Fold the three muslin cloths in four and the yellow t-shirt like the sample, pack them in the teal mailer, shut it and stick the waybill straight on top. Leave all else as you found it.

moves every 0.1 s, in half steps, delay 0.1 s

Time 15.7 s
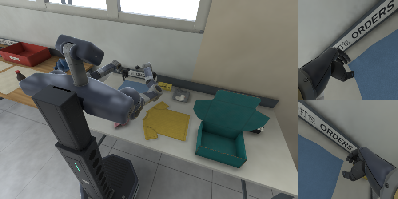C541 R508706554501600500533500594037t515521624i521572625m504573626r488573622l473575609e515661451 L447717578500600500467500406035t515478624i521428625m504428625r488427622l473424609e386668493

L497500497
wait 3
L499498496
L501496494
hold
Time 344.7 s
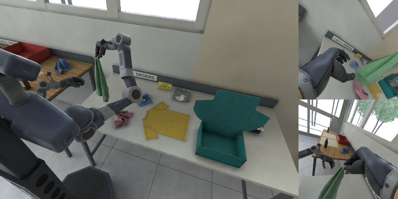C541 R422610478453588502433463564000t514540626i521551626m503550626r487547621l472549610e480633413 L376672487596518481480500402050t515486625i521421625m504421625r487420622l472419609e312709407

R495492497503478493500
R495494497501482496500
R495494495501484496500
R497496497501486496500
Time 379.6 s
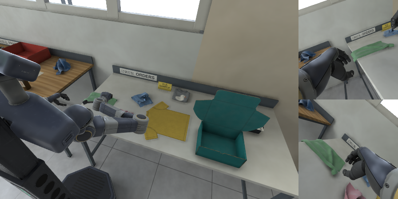C541 R423700471499591542501458591027t515526625i521567626m504568625r488568621l472569609e493665387 L341709478548582530468549419030t515476624i521430625m504431625r487430622l472428609e282691369

L491468516518510517500e471482525
L493468514516508515500e475482524
L495472513515508511500e478484521
L498474511514508509500e482486518
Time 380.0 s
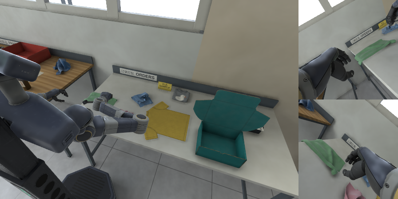C541 R423700471499591542501458591027t515526625i521567626m504568625r488568621l472569609e493665387 L338702482540583538456554428030t515476624i521430625m504431625r487430622l472428609e276687374

L500476508512506510500e485490516
L499480506510504508500e489492515
L501484504507504505500e490494512
L500488502505502503500
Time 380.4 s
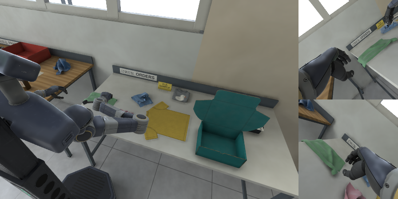C541 R423700471499591542501458591027t515526625i521567626m504568625r488568621l472569609e493665387 L338697484537582543449557435030t515476624i521430625m504431625r487430622l472428609e273685377

L500494500
hold
hold
hold
R503500497 L503498497500502500500 B500501501
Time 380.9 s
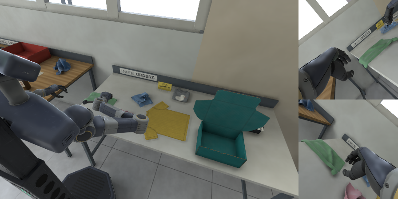C541 R423700471499591542501458591027t515526625i521567626m504568625r488568621l472569609e493665387 L338696484536582544448557436030t515476624i521430625m504431625r487430622l472428609e273685377

R507500494 L508498498 B500502502
R511498494 L512500497 B501503503
R514498491500502500500 L515500495 B501504504
R520500489 L520500496500502500500 B501506505
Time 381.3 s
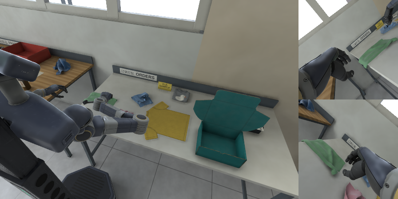C541 R423700471499591542501458591027t515526625i521567626m504568625r488568621l472569609e493665387 L339696484536582544448557436030t515476624i521430625m504431625r487430622l472428609e272685378

R524500487500502500500 L523498495500504500500 B501507507
R525498484500504500500 L527498492502504500500 B501508508
R529498481e512490471 L531498493502504500500 B502509509
R533498481500504500500e516486468 L535498492500504500500 B502510509
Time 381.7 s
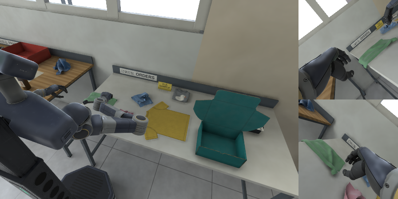C541 R423700471499591542500458591027t515526625i521567626m504568625r488568621l472569609e492664385 L338696484536582545448558437030t515476624i521430625m504431625r487430622l472428609e269686380

R537500482500504500500 L539500491500504500500 B502511510
R538500479500504500500 L541500491500504500500 B502512512
R542498476500506500500 L543498491500504500500 B502513513
R543498474500506500500 L545498492500506500500 B502514513
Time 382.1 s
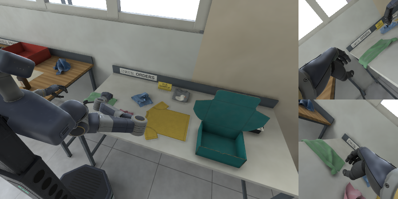C541 R423700471499591542501458591027t515526625i521567626m504568625r488568621l472569609e490662382 L339696484536582544448557436030t515476624i521430625m504431625r487430622l472428609e266690382

R545500474500506500500e515482448 L549500491500506500500 B502515513
R547500473500506500500e515478446 L551500489500506500500 B503515514
R549498473500506500500e513480440 L551498489500506500500 B503515515
R551498472500506500500 L553498490500506500500 B503516515
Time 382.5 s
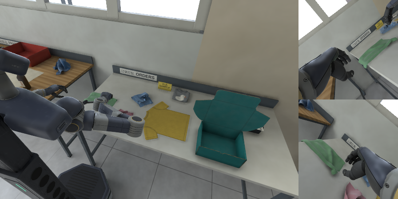C541 R423700471499591542501458591027t515526625i521567626m504568625r488568621l472569609e487659378 L339696484536582544448557436030t515476624i521430625m504431625r487430622l472428609e265694385

R551500472500506500500 L555498490500506500500 B502516515
R551500470498506500500 L555498488502506500500 B502516516
R553498470500506500500 L555498488502506500500 B503516516
R553498470500506500500 L557500490500506500500 B503517516
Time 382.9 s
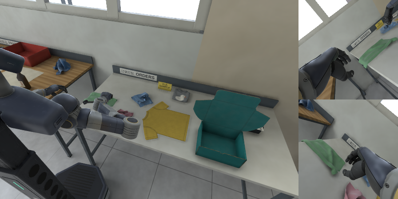C541 R423700471499591542501458591027t515526625i521567626m504568625r488568621l472569609e480654371 L338696484536582545448558437030t515476624i521430625m504431625r487430622l472428609e265702388

R551500472500506500500 L555500490500506500500e534520523 B503517516
R551500472500506500500 L553500490500506500500e533518519 B503516516
R551498470500506500500 L553498488500508500500 B503516515
R551498472500506500500 L553498490500506500500 B502516514
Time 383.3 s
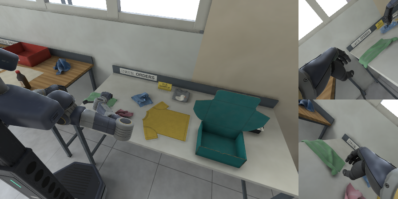C541 R423700472498591542501458591027t515526625i521567626m504568625r488568621l472569609e472649365 L338696484536582544448557437030t515476624i521430625m504431625r487430622l472428609e265706391

R547498473500506500500 L549498489500506500500 B502515514
R545500474500506498500e492470455 L547498490502506500500 B502514514
R544500476500506500500 L547500492502506500500 B503514514
R542500476 L545500492 B503514513
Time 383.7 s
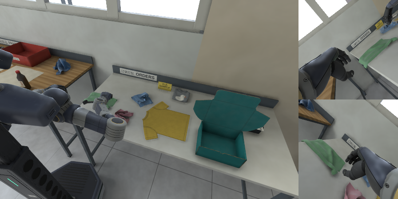C541 R423700471498591542501458591027t515526625i521567626m504568625r488568621l472569609e463644362 L338696484536582545448557437030t515476624i521430625m504431625r487430622l472428609e268710392

R540498479500504500500 L540498493500504500500 B502513512
R537498480500504498500 L537498492500506500500 B502511511
R532498479500504500500e489478476 L535498490 B502510510
R531500483500504500500e495464487 L531500493500502500500 B501510509
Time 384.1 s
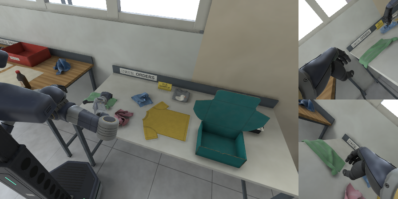C541 R423700472499591542500458591027t515526625i521567626m504568625r488568621l472569609e458640360 L338696485536582545448557437030t515476624i521430625m504431625r487430622l472428609e271712391

R528500486500504500500e498452500 L527500494500504498500 B501509508
R519498486e498454500 L521498493 B501507507
R516498488500502500500e498462500 L520498496500502500500 B501506506
R514498491e498468502 L518498496 B501505505
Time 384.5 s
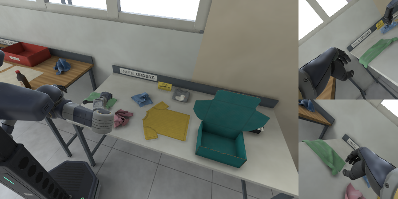C541 R422700472498591542500458591027t515526625i521567626m504568625r488568621l472569609e452630363 L338696484536582544448557436030t515476624i521430625m504431625r487430622l472428609e275713389

R510498492500502500500e498476502 L511498495500502500500 B501504504
R507498494e498486502 L505500497
L502500498 B500501501
hold
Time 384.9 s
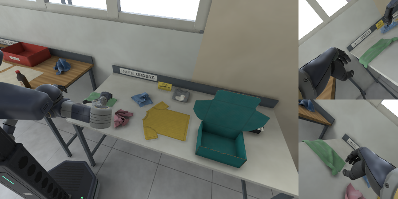C541 R422700472498591542500458591027t515526625i521567626m504568625r488568621l472569609e451626364 L338696485536582544448557436030t515476624i521430625m504431625r487430622l472428609e277713389

hold
hold
hold
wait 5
Re501488506
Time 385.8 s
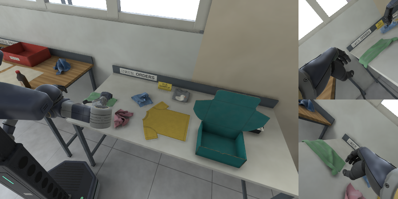C541 R423700472498591542500458591027t515526625i521567626m504568625r488568621l472569609e451626364 L338696484536582544448557436030t515476624i521430625m504431625r487430622l472428609e277713389

Re502476518
Re502470520
Re501468524
Rt500497500i500503500m500503500r500503500l501504500e500468527
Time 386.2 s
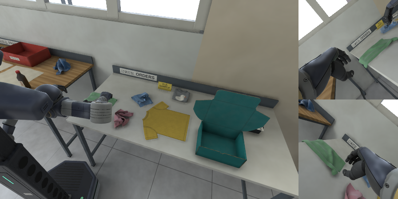C541 R422700472498591542500458591027t515526625i521567626m504568625r488568621l472569609e451620369 L338696484536582544448557436030t515476624i521430625m504431625r487430622l472428609e276713389

R502498508500498500500t500489500i500512500m500511500r500511500l501510500
R506498519t500481500i500520500m500518500r500515501l500520500
R510498535500496500500t500481500i500519500m500518500r500514501l500516500
R512498546502492498500m500512500r500513500
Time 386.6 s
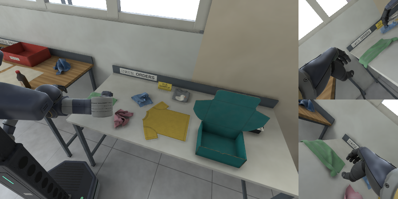C541 R424700475498591541499459591053t515513625i521581626m504581625r488580622l472585610e452618372 L338696484536582544448557436030t515476624i521430625m504431625r487430622l472428609e277713389

R514498556502490498500
R516498562502490498500l500502499
R513496561502488500500
R510496557502488500500l500501500
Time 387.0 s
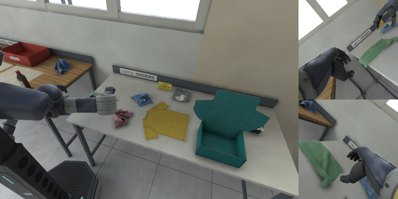C541 R428700490495591542490458590071t515504625i521589626m504589625r488590622l472590608e455625382 L338696484536582544448557436030t515476624i521430625m504431625r487430622l472428609e277713389

R507496552502490498500l501499501
R502496547500490498500l501499501
R495496544495486497500l500501500
R487496546489482494500
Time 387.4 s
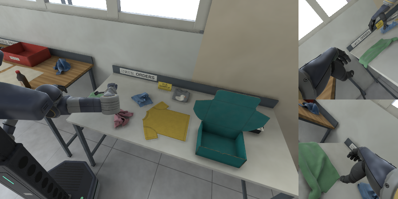C541 R429700500492591540483459590071t515504625i521589626m504589625r488590622l473590609e456629388 L338696484536582544448557436030t515476624i521430625m504431625r487430622l472428609e277713389

R476494548484482493500e492472575
R462492549482480492500e484470587
R450492550482480492500
R443492549482480492500
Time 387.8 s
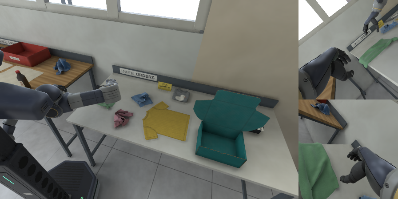C541 R421699512492596526466473590071t515504625i521589626m504589625r488590622l472592608e453623408 L338696484536582544448557436030t515476624i521430625m504431625r487430622l472428609e276713389

R440494546482480492500e471492582
R440494542482480492500e473512573
R443496531481482490500e473512565
R447498522481482490500e470506560
